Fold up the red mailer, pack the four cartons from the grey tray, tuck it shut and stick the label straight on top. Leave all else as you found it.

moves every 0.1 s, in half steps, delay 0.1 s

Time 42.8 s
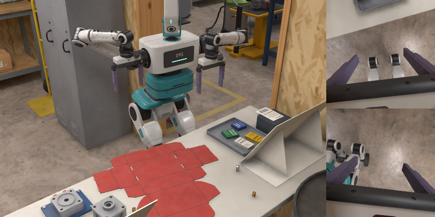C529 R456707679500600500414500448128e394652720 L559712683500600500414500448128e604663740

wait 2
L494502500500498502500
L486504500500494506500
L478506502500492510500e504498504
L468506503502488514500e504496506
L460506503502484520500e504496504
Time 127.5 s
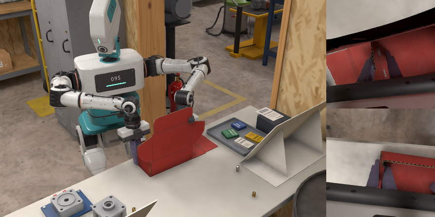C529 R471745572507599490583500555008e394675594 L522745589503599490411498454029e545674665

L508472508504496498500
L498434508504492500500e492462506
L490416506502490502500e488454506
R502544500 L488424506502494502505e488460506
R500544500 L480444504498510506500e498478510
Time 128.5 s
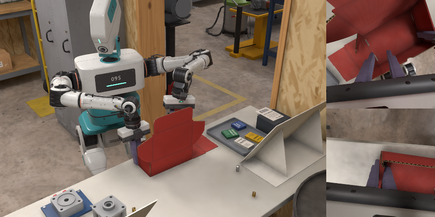C529 R471745572507599490583500555008e393675594 L511723593488598482403485483035e548667672

L454504501482552516500e520522518
L454502501482550514500
L456504499478550512500
L456508497474550510500
L458512495468548505500
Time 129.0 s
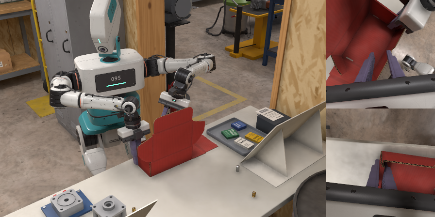C529 R471745572507599490583500555008e393675594 L498723594466590474410476535035e553674677

L458512493466546503500
L458512495466544503500e514530516
L458514495466544505500e512530514
L460518493468542503500
L462524491472534504500
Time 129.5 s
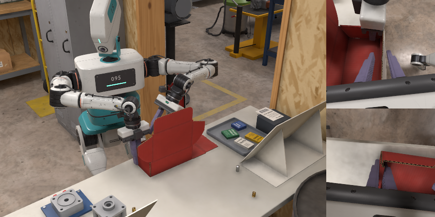C529 R471745572507599490583500555008e393675594 L486725594449579465435492576035e557683681

L468536487484520502500
L476546482
L484544478500502502500
L494534478
R500544500 L502520478
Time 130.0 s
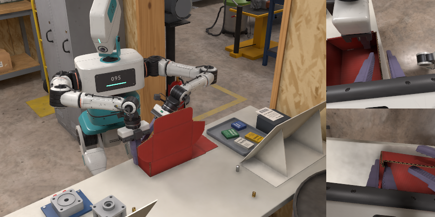C529 R471745572507599489583500555008e393675594 L478734591443574464446500584035e556691678

L510510478
L514504478
L512504480
L508504486
L506504490
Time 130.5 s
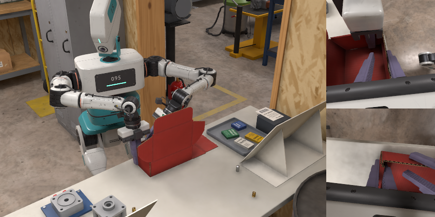C529 R471745572507599490584500555008e393675594 L480736587443574465447500585036e555693675

R500544500
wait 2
L506504488
L508504484
L510504482
L510504482
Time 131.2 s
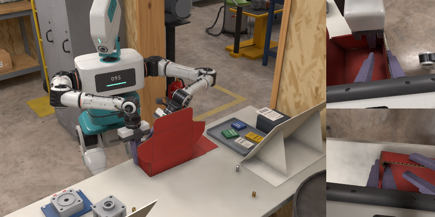C529 R471745572507599490584500555008e394675594 L481735586443574464447500585036e555693675

hold
hold
hold
hold
hold
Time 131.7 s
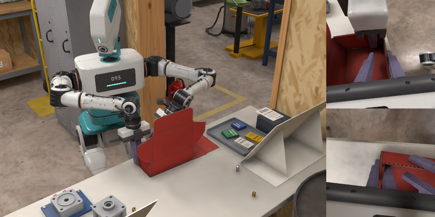C529 R472745572507599490584500554008e394675594 L481735585443574464447500585036e554693674

R498546502504498504505
L504506490
R498548502
hold
R498546502504498502505
R498544502
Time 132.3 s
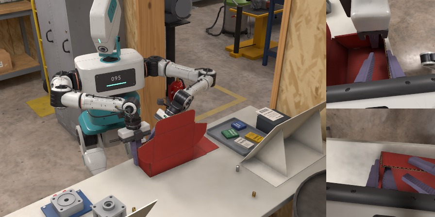C529 R472745572507599490584500554009e394675594 L482736584443574464446500584035e554693674

hold
hold
L500496494490504506540e508502512
R498544502e504512498 L500486494478510512540
R498544502502498504500 L498478492472512514540
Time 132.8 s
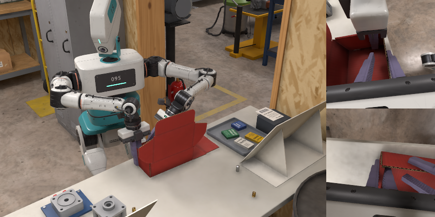C529 R472745572507599490584499554009e394676594 L481735584441571462449503586035e555693675

L498476490470512516540
L496476484472512514540
L492482482478512510536
L484482472482510508500
L481484466484508506500
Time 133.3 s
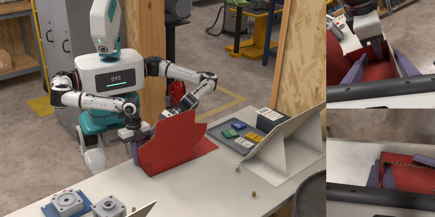C529 R472745572507599490584500554009e394675594 L480728581429553454458520588079e557701681

L479490464488504504500
L479494468494502502500
L478500472
L480502474
L488506482
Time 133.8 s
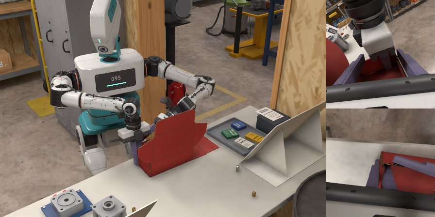C529 R472745572507599490584500554009e394675594 L473725573426548453460526588093e553704674

hold
hold
R498544502502498502507 L504510496
L504516496
L504520496
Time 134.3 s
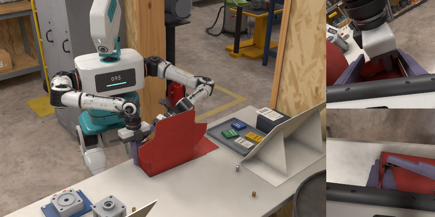C529 R472745572507599490584500554009e394675594 L472726572426548453460526588093e552704672

L504522496
L506522496
L506526498
L508532500
L510536500
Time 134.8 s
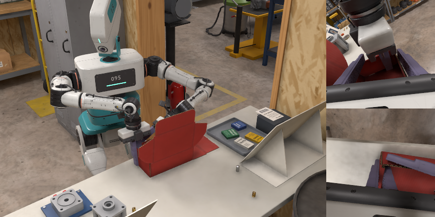C529 R472745572507599490584500554009e394675594 L472727572426546451460528587093e552706673

hold
hold
L510534500510498498500
hold
hold
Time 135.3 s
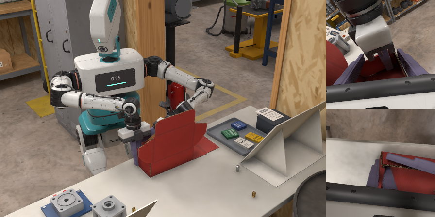C529 R472745572507599490584500554009e394675594 L472728572425544450460530587094e552707673

L510540500
L510544502
L510550502e502498502
L512554502
L512560502
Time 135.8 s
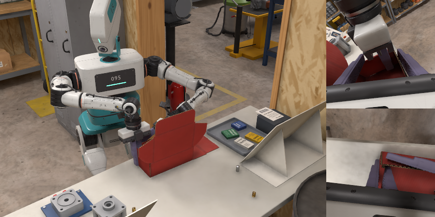C529 R472745572507599490584500554009e394675594 L472728572425543449460532586094e552708674

L512564502
L512564502
hold
hold
R498532502502498502510
R498520500502498502504
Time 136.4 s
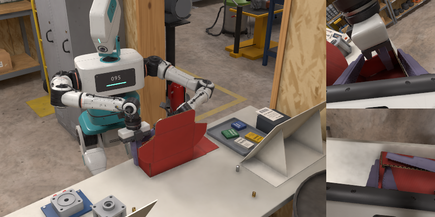C529 R472745572507599490584500554009e395675594 L472728572425541449460534585094e552709675

R500508500
R500496498
R504484498
R504478496
R504490496
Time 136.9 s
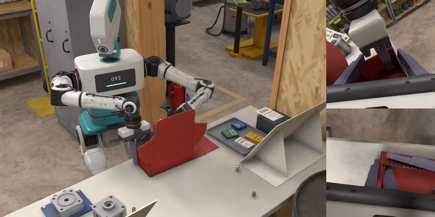C529 R471743572506599490584500555013e394674594 L472728572425541449460534585094e552709675

hold
R502506496
R502504496502500500487
hold
R502506496
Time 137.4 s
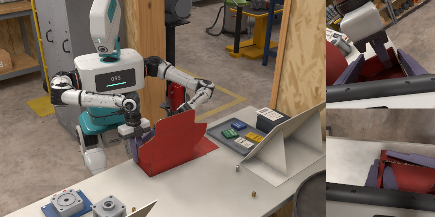C529 R472741572506599491584500555013e395673594 L472728572425541449460534585094e552709675

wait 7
R502508496
R500516498
R500526498
R498534500
R498542502e494510496
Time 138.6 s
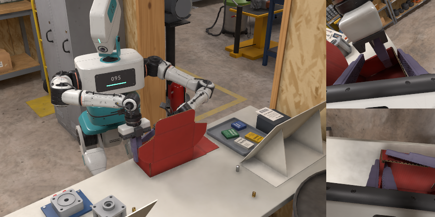C529 R472741572506599490584500554008e395674594 L472728572425541449460534585094e552709675

R498544502
L512562502
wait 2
R498536500502498500510 L512564502
R500526498502498500508 L512566502
R500516498 L512568502
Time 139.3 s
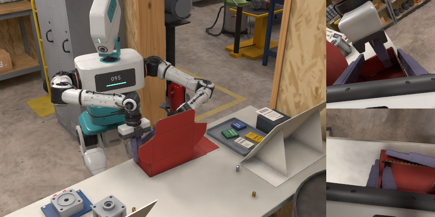C529 R472741572506599490584500554008e395673595 L472729572425541448460534585094e552709675

R504504494
R504492492 L512570504
L512572502
hold
hold
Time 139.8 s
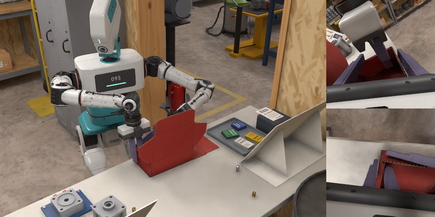C529 R471741572506599491584500555016e395673594 L472729572425540448460535585094e552710675

hold
hold
hold
R502508494
R502510492
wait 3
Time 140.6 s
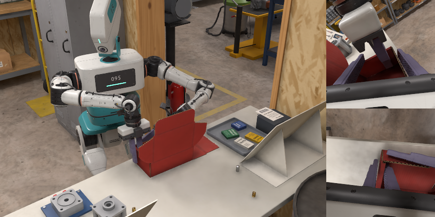C529 R471742572506599491584500555016e395674594 L472729572425540448460535585094e552710675

hold
R504510496500500502491
R504512496 L512568502
L510552502
R502508494502502500500 L508532500
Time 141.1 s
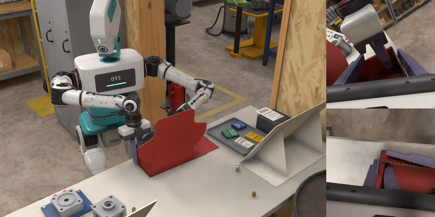C529 R472742572505599490584501555016e395674594 L472729572425540448460535585094e552710675

R502510496 L508514498
R502512496 L506496498522496498503
R502514496502500500497 L510486506522494502500
L516480518522490508500e512470510
R500512498 L541486533526486506500e523470532
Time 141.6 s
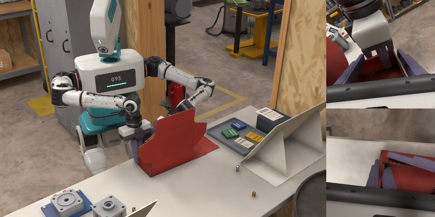C529 R472742572506599491584500554009e395674594 L474727572426547452459525588093e553705673

R500512498502500502500 L567496543530486502522e529468546
R500510498 L579498547528486500500
R498510498502498502500 L577496549526486496500
R494510496502494502500 L575492553522488488500
R490510496502490502500 L571488557520488482513
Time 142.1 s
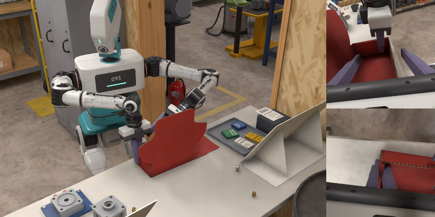C529 R472742571506599491584500555009e395674594 L491724584432557454446502584115e560697686

R488510496502488502500 L569488561518488478500
R488510498502488502500 L565492565516490476500e513462552
R490510500502486502500 L563498569516488478500
R492510502502486502500 L559500573518488480500
R496510502502484502500 L553504579518486480500
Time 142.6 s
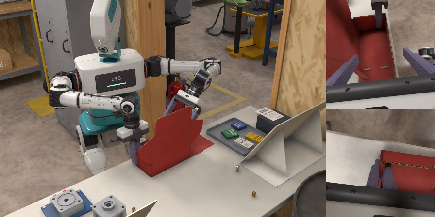C529 R470742570507599492577500563009e393674594 L510721602450576458436500577128e564688701

R498510504502482502500 L543508581516486482500
R498512506502482502500 L533512577514486486500
R498516506502484502500e498500500 L527516566512486488500
R498524504502490502500 L517524546508492492500
R498534504 L512530522
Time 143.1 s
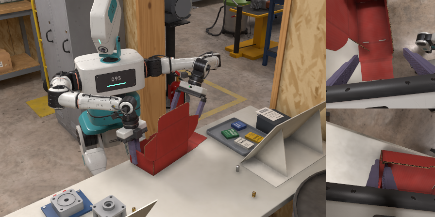C529 R470742571508599493568500574009e392674593 L521723623468587463425501566128e565686716

L506522506504500500500
R496536502
R496536502502498502500
hold
hold
hold
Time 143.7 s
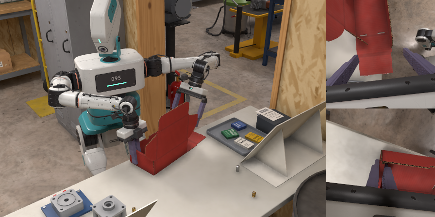C529 R470742571508599493567500574009e392674593 L522727627470588465425500566128e565687719

L502502494
hold
hold
L500502496
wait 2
L492530478500502500500
L483556460
